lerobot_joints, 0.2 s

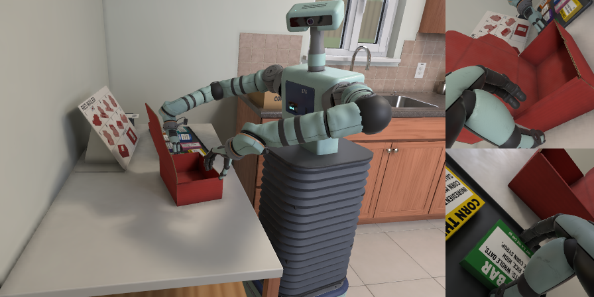R joints 56 59 -55 75 132 -74 -51, 532 -260 818, 0 0 -100, 10 99 0, 63, tips 12 2 105, 18 78 106, 4 79 105. L joints 84 77 -88 105 138 -28 -48, 521 179 937, 18 -19 -96, -33 91 -24, 40, tips 13 -13 105, 18 -66 105, 4 -66 106. Torso joints 229. Base. Camera 860 999 1359, -38 -85 -36, -92 39 5
{"right_j1.pos": 56.1, "right_j2.pos": 59.4, "right_j3.pos": -55.2, "right_j4.pos": 75.1, "right_j5.pos": 132.2, "right_j6.pos": -73.5, "right_j7.pos": -51.2, "right_grip.pos": 79, "right_thumb_x.pos": 12.4, "right_thumb_y.pos": 2.1, "right_thumb_z.pos": 105.4, "right_index_x.pos": 17.6, "right_index_y.pos": 77.7, "right_index_z.pos": 106.0, "right_middle_x.pos": 3.7, "right_middle_y.pos": 78.5, "right_middle_z.pos": 105.3, "left_j1.pos": 83.7, "left_j2.pos": 76.9, "left_j3.pos": -88.0, "left_j4.pos": 104.8, "left_j5.pos": 137.6, "left_j6.pos": -28.2, "left_j7.pos": -47.7, "left_grip.pos": 50, "left_thumb_x.pos": 12.8, "left_thumb_y.pos": -13.1, "left_thumb_z.pos": 104.6, "left_index_x.pos": 17.7, "left_index_y.pos": -66.3, "left_index_z.pos": 104.8, "left_middle_x.pos": 3.9, "left_middle_y.pos": -66.1, "left_middle_z.pos": 105.7, "t1.pos": 228.7, "forward.pos": 0.0, "left.pos": 0.0, "turn_left.pos": 0.0}

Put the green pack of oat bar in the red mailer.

{"right_j1.pos": 55.8, "right_j2.pos": 59.7, "right_j3.pos": -55.0, "right_j4.pos": 75.2, "right_j5.pos": 132.3, "right_j6.pos": -73.6, "right_j7.pos": -51.4, "right_grip.pos": 59, "right_thumb_x.pos": 13.5, "right_thumb_y.pos": 19.0, "right_thumb_z.pos": 105.9, "right_index_x.pos": 17.5, "right_index_y.pos": 66.2, "right_index_z.pos": 106.6, "right_middle_x.pos": 3.7, "right_middle_y.pos": 73.3, "right_middle_z.pos": 105.3, "left_j1.pos": 83.7, "left_j2.pos": 76.9, "left_j3.pos": -88.1, "left_j4.pos": 104.8, "left_j5.pos": 137.5, "left_j6.pos": -28.2, "left_j7.pos": -47.6, "left_grip.pos": 50, "left_thumb_x.pos": 12.7, "left_thumb_y.pos": -13.4, "left_thumb_z.pos": 104.6, "left_index_x.pos": 17.8, "left_index_y.pos": -66.1, "left_index_z.pos": 104.8, "left_middle_x.pos": 3.9, "left_middle_y.pos": -65.9, "left_middle_z.pos": 105.6, "t1.pos": 228.7, "forward.pos": 0.1, "left.pos": -0.1, "turn_left.pos": 0.0}
